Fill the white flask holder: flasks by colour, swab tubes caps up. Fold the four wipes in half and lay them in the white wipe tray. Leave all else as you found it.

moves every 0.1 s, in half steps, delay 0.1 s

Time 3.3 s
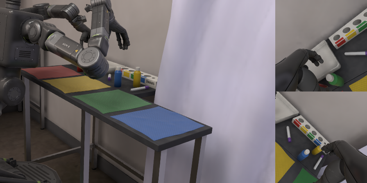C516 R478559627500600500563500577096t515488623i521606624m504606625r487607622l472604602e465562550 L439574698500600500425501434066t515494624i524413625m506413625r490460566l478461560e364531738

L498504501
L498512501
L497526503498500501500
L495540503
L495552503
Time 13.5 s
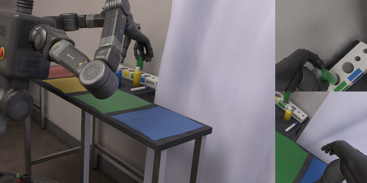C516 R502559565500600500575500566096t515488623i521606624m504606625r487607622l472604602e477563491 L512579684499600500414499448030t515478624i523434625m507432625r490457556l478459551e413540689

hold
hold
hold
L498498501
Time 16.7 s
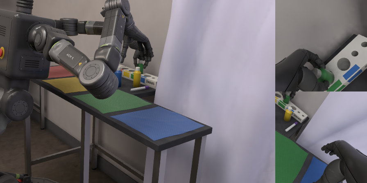C516 R502559565500600500575500566096t515488623i521606624m504606625r487607622l472604602e477562491 L512591684500600500414500449030t515478624i523434625m506432625r490457556l478459551e413545689

Lt500501500i500498500m500498500
Lt500502500i500497500m500498500
Lt500502500i500497500m500497500
Lt500508500i500489500m500492500r500501502l500500502
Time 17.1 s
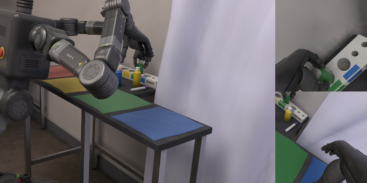C516 R502559565500600500575500566096t515488623i521606624m504606625r487607622l472604602e477562491 L512591684500600500414500449035t515480624i524431626m506429625r490457556l478459551e413545689

Lt500512500i500485500m500487500r500502506l500501503
Lt500510500i500486500m500488500r500501505l501502506
Lr500501503l500501503
Lr500500502l500500502
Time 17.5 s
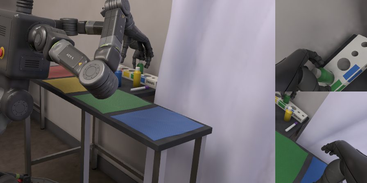C516 R502559565500600500575500566096t515488623i521606624m504606625r487607622l472604602e477562491 L512590684500600500414500449060t515491625i524416626m506417625r490459561l478460555e413545689

Lr500500502l500500502
Lr500500502
Lr500500502
Lr500500502l501500502
hold
L498494501
L496486501r500501501
L496468501
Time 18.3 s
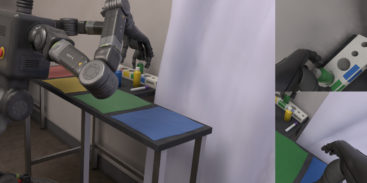C516 R502559565500600500575500566096t515488623i521606624m504606625r487607622l472604602e477562491 L512590684500600500414500449062t515492624i524415626m506415625r490459565l479460559e413545689

L498450501
L498438499
L498434499
L498442501
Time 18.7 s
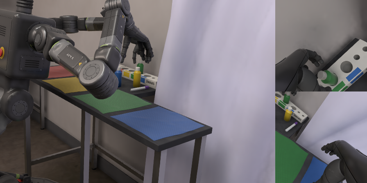C516 R502559565500600500575500566096t515488623i521606624m504606625r487607622l472604602e477562491 L512582684500600500414500449062t515492624i524415626m506415625r490460566l479460559e413541689

L498458501
L496478499
L496490499
hold
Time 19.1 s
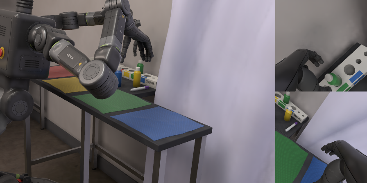C516 R502559565500600500575500566096t515488623i521606624m504606625r487607622l472604602e477562491 L512573684500600500414500449062t515492624i524415626m506415625r490460566l479460559e414537688

hold
hold
L492490500
L481480499
L461468502e474478526
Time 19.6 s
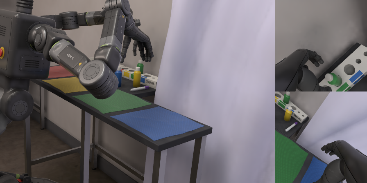C516 R502559565500600500575500566096t515488623i521606624m504606625r487607622l472604602e477562491 L512573684500600500414500449062t515492624i524415626m506415625r490460566l479460559e413537688

L440466510500498500500
L419476521
L406490529501498502500
L400498535501496502500
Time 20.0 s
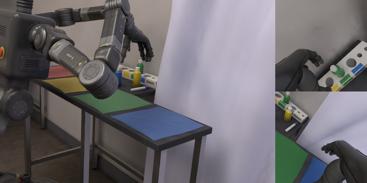C516 R502559565500600500575500566096t515488623i521606624m504606625r487607622l472604602e477562491 L501567686501600500414501448062t515492624i524415626m506415625r490460566l479460559e405534697

L400502537
L398502537498496501500e412502550
L398502535
L398500535499496502500
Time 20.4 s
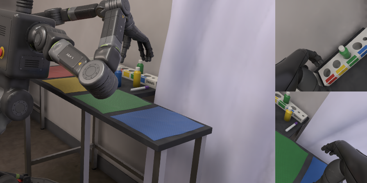C516 R502559565500600500575500566096t515488623i521606624m504606625r487607622l472604602e477563491 L481568693501600501416501446062t515492624i524415626m506415625r490460566l479460559e387535708

L398502537
L398502537501498502500
L398502537500498500500
L400502535498496501500e400506514
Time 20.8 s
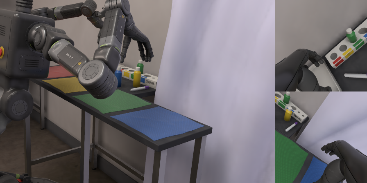C516 R502559565500600500575500566096t515488623i521606624m504606625r487607622l472604602e476563491 L461568700500600501417501444062t515492624i524415626m506415625r490460566l479460559e368537715

L400500535e394500507
L400500537501496502500e395504501
L402502536
L413510531
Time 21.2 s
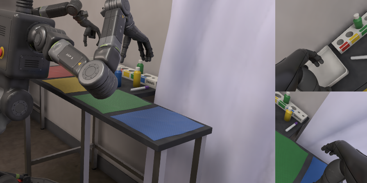C516 R502559565500600500575500566096t515488623i521606624m504606625r487607622l472604602e477563491 L440568708501600501418501442062t515492624i524415626m506415625r490460566l479460559e346538717

L430518525498498501500
L460524515
L485524506
L498514501
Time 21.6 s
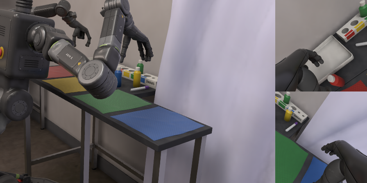C516 R502559565500600500575500566096t515488623i521606624m504606625r487607622l472604602e477563491 L426572713500600500419500441062t515492624i524415626m506415625r490460566l479460559e330541715

hold
hold
hold
L500506500
L501514502
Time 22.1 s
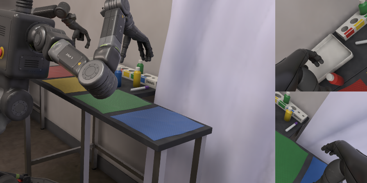C516 R502559565500600500575500566096t515488623i521606624m504606625r487607622l472604602e477563491 L426574713500600500419500441062t515492624i524415626m506415625r490460566l479460559e330542715

L501528504
L501540504
L499552504
L499558502
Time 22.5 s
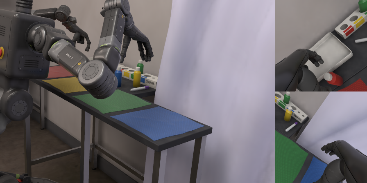C516 R502559565500600500575500566096t515488623i521606624m504606625r487607622l472604602e477563491 L426579713500600500419500441062t515492624i524415626m506415625r490460566l479460559e330544715

L498556501
L500548500
L500534500
L498520501
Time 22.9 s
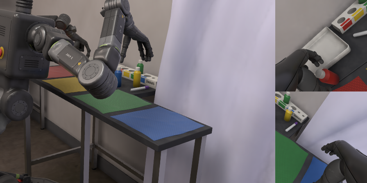C516 R502559565500600500575500566096t515488623i521606624m504606625r487607622l472604602e477563491 L426591714500600500419500441062t515492624i524415626m506415625r490460566l479460559e328548714

L498508501
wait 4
L500500500
L502500499
hold
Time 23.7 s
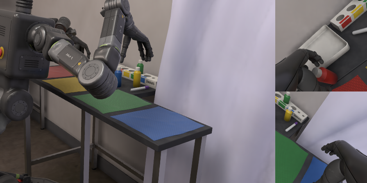C516 R502559565500600500575500566096t515488623i521606624m504606625r487607622l472604602e477563491 L426593714500600500419500441062t515492624i524415626m506415625r490460566l479460559e328549714

L500498500
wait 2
Lt500495500i500504500m500505500
hold
Li500504500m500505500
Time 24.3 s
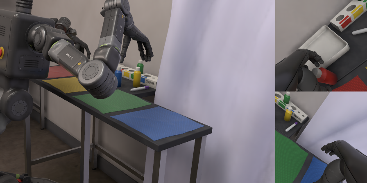C516 R502559565500600500575500566096t515488623i521606624m504606625r487607622l472604602e477563491 L426594714500600500419500441058t515490625i524416626m506417625r490460566l479460559e328549714

Lt500496500i500505500m500505500
Lt500496500i500505500m500505500
Lt500496500i500505500m500505500
Lt500496500i500506500m500505500
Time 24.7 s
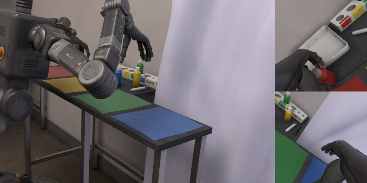C516 R502559565500600500575500566096t515488623i521606624m504606625r487607622l472604602e477563491 L426594714500600500419500441047t515485625i524422626m506424625r490460566l479460559e328549714

Lt500496500i500506500m500505500
Lt500496500i500506500m500505500
Lt500496500i500506500m500505500
Lt500495500i500506500m500505500
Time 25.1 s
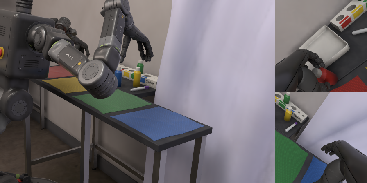C516 R502559565500600500575500566096t515488623i521606624m504606625r487607622l472604602e477563491 L426594714500600500419500441036t515481625i524429626m506429625r490460566l479460559e328549714

Lt500495500i500506500m500505500
Lt500500499i500506500m501500500
Lt500495499i500503499m500502499
Lt501488497i499505498m500505497r500500498l500500498
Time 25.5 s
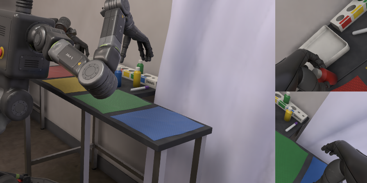C516 R502559565500600500575500566096t515488623i521606624m504606625r487607622l472604602e477563491 L426593714500600500419500441032t515480625i524434626m506432626r490460566l479460559e328549714

Lt502482496i499506497m500507497r500500497
Lt501486497i499505498m500506498l501500497
Lt501487498r500500497
Li499506499r500500497l501499498
Ll500500498
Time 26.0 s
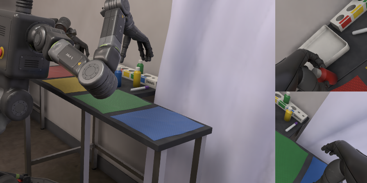C516 R502559565500600500575500566096t515488623i521606624m504606625r487607622l472604602e477563491 L426594714500600500419500441030t515478624i524434625m506432625r490460563l479460556e328549714

Lr500500497l500500498
hold
Lt501486497i499507498m500507498r500499497l500499498
Ll500499498
Lr500499498
Lr500499498l500499498
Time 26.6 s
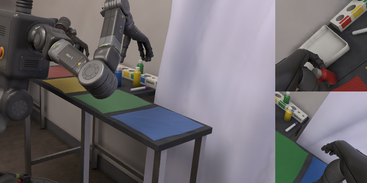C516 R502559565500600500575500566096t515488623i521606624m504606625r487607622l472604602e477563491 L426594714500600500419500441030t515478624i524434625m506432625r490459558l479459552e328549714

hold
hold
Lr499498499
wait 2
L498490501
L498476501
L498456501e504480501
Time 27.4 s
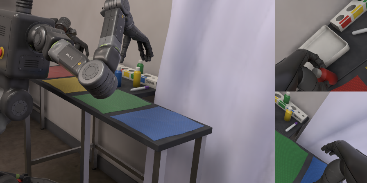C516 R502559565500600500575500566096t515488623i521606624m504606625r487607622l472604602e477563491 L426593714500600500419500441030t515478624i524434625m506432625r490457556l478458551e328548714

L502438499e507474502
L512424499t502484497i499507498m500508498
L528422497t502483496i499508498m500508497
L552448494501502502500t502482496
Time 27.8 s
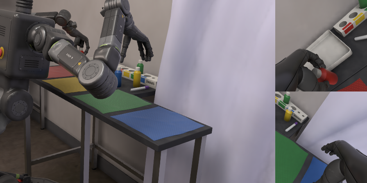C516 R502559565500600500575500566096t515488623i521606624m504606625r487607622l472604602e477563491 L427582714500600500419500441030t515478624i524434625m506432625r490457556l478458551e330544715

L577474494500504500500m499509497
L591492492500504500500
L592498494500504500500
L589498493e589492499
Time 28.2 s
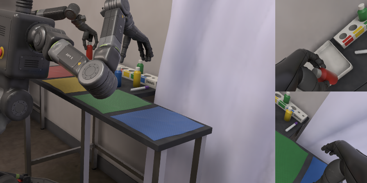C516 R502559565500600500575500566096t515488623i521606624m504606625r487607622l472604602e477563491 L442575712500600500418500443030t516478624i524434625m506432625r490457556l478458551e346542717

L591498492501504498500e585488494
L589498493e586494490
L591496492501504498500e587498485
L589498493e586498479
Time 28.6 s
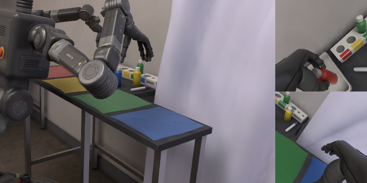C516 R502559565500600500575500566096t515488623i521606624m504606625r487607622l472604602e477563491 L461575711500600500417500445030t516478624i524434625m506432625r490457556l478458551e364540716

L589496493502504499500e584494474
L589498493e585496469
L587500494499504498500e580498466
L573510495
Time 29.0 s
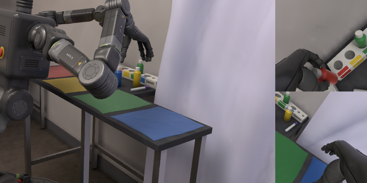C516 R502559565500600500575500566096t515488623i521606624m504606625r487607622l472604602e477563491 L480575709499600500415499447030t516478624i524434625m506432625r490457556l478458551e382540711

L553522496501502498500
L525528500
L506522500
L496512501
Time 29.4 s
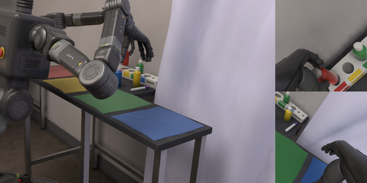C516 R503559565500600500575500566096t515488623i521606624m504606625r487607622l472604602e477563491 L492579709499600500414499448030t516478624i524434625m506432625r490457556l478458551e393541706

hold
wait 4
L496496501
hold
hold
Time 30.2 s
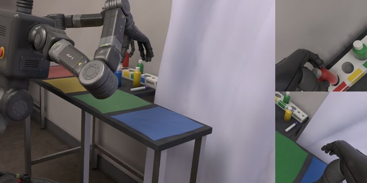C516 R502559565500600500575500566096t515488623i521606624m504606625r487607622l472604602e477563491 L492581709500600500414500448030t516478624i524434625m506432625r490457556l478458551e392542706

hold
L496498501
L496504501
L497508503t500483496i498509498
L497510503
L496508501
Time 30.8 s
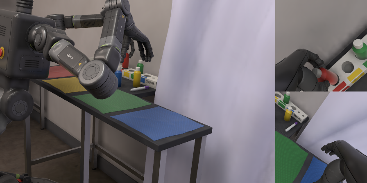C516 R502559565500600500575500566096t515488623i521606624m504606625r487607622l472604602e477563491 L491582709500600501414500448030t515478624i524434626m506432625r490457556l478458551e392543707

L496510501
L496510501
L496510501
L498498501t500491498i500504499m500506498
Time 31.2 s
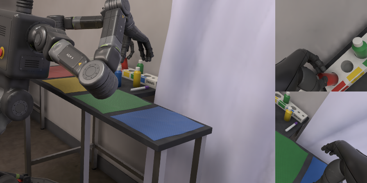C516 R502559565500600500575500566096t515488623i521606624m504606625r487607622l472604602e477563491 L492584709500600500414500448010t517465622i522442624m506438624r490457556l478458551e392544707

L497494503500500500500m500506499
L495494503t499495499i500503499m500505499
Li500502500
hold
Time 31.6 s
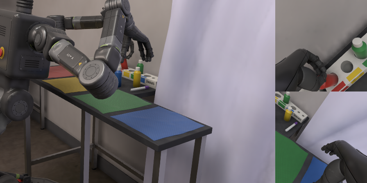C516 R502559565500600500575500566096t515488623i521606624m504606625r487607622l472604602e477563491 L492584709500600500414500449000t519457620i523445623m506443623r490457556l478458551e392544707

Lt498500500
hold
Lt497505502i500497501m500497501r500500501l500500501
Lt497519504i501485502m501485503r500500503l500501503
Lt497529504i501473502m501476503r500501506l500501505
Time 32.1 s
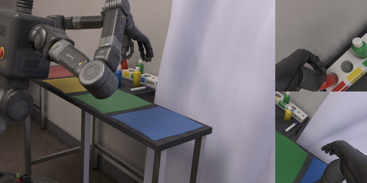C516 R502559565500600500575500566096t515488623i521606624m504606625r487607622l472604602e477563491 L492584709500600500414500448000t519458620i523444624m506442623r490457556l478458551e392544707

Lt496531503i500477501r500502508l501502507
Lt494530501i500483500m500484500
Lt495519500r500502503l501501503
Lt499505500r500500502l500500501
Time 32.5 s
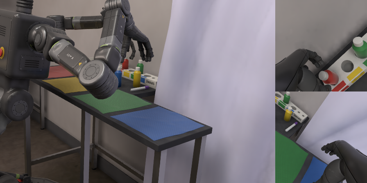C516 R502559565500600500575500566096t515488623i521606624m504606625r487607622l472604602e477563491 L491584709500600500414500448060t515492624i523417626m506417626r490459564l478461558e392544707

Lt500497500r500500501l500500501
Lr500500501
hold
hold
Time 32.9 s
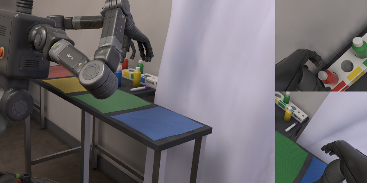C516 R502559565500600500575500566096t515488623i521606624m504606625r487607622l472604602e477563491 L491584709500600500414500448062t515492624i523415626m506415625r490460566l478461559e392544707

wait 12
L496488501
L496474501
L496450501
L492434500
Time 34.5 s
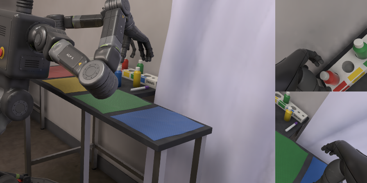C516 R502559565500600500575500566096t515488623i521606624m504606625r487607622l472604602e477563491 L491581709500600500414500448062t515492624i523415626m506414625r490460566l478461559e392543707

L464434503500504500500
L432448510498506501500
L407470514498508499500e417490538
L396486515500508500500
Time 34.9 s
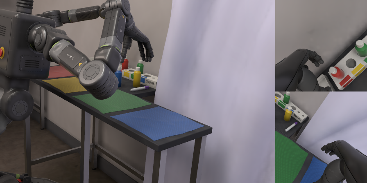C516 R502559565500600500575500566096t515488623i521606624m504606625r487607622l472604602e477563491 L482569710500600500413500451062t515492624i523415626m506414625r490460566l478461559e386539709

L392498514500508500500
L394496514498508501500
L394498514498508501500
L394498514498510501500
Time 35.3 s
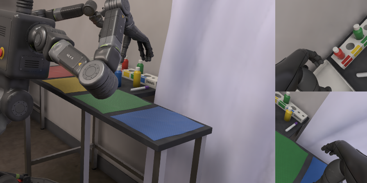C516 R502559565500600500575500566096t515488623i521606624m504606625r487607622l472604602e477563491 L461568713501600500410501456062t515492624i523415626m506414625r490460566l478461559e366540716

L393498512498510501500
L394498514499508502500e396502497
L404498513501508502500
L418498511500506500500
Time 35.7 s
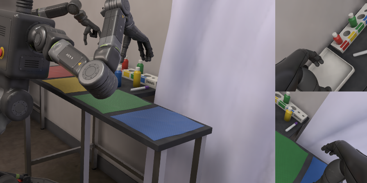C516 R502559565500600500575500566096t515488623i521606624m504606625r487607622l472604602e477563491 L440568716500600500408500461062t515492624i523415626m506414625r490460566l478461559e344541717

L442500507498504501500
L464498503
L484498502
L494498502500502500500
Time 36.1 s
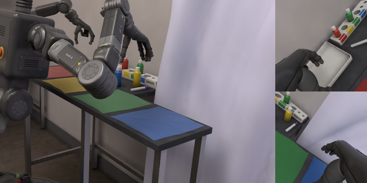C516 R502559565500600500575500566096t515488623i521606624m504606625r487607622l472604602e477563491 L429568717501600500407500464062t515492624i523415626m506414625r490460566l478461559e331542715

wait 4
L500500500
L502500499
hold
hold
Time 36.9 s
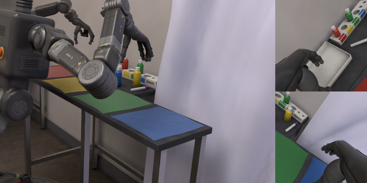C516 R502559565500600500575500566096t515488623i521606624m504606625r487607622l472604602e477563491 L429568717501600500407500465062t515492624i523415626m506414625r490460566l478461559e331542715

hold
L498498501
Ri501500500r500492501l500499501
Ri502500500m501500500r500462496l502480507
Rm502500500r502437471l505448499
Ri502500500m502500500r502445450l507437472
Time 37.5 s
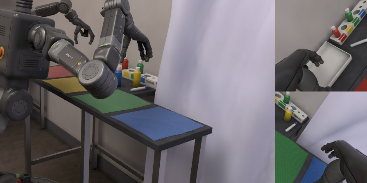C516 R502559565500600500575500566096t515488623i522605624m504606625r487583622l473593607e477563491 L429568717501600500407500465062t515492624i523415626m506414625r490460566l478461559e331542715

Rr502471450l505456452
Rr501494474l502485459
Rl500500480
Rr501500498
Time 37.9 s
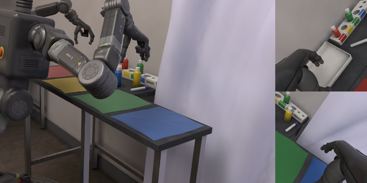C516 R502559565500600500575500566096t515488623i524605624m506606625r490540570l478539563e477563491 L429568717501600500407500465062t515492624i523415626m506414625r490460566l478461559e331542715

R497498505t500505501i500492501m500494500r500501496l501500498
R496500516t500511501i500486501m500489500
R494502533500496500500t500511501i500486501m500488500r500500498
R491504554500494500500t500513500i500489500m500488500
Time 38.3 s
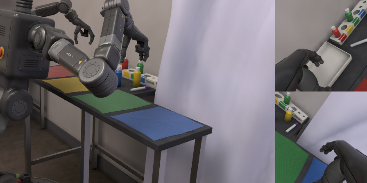C516 R502559567500600500575500566087t515495624i524595626m506599625r490541566l479539560e477561491 L429568717501600500407500464062t515492624i523415626m506414625r490460566l478461559e331542715

R489504575500494500500t500507500i500496500m500490500
R487506590500494500500t500506500i500496500m500495500
R484506597502492499500i500500499m501500500
R483506600502492499500t500508500i500497500m500499500r500500499l500500499
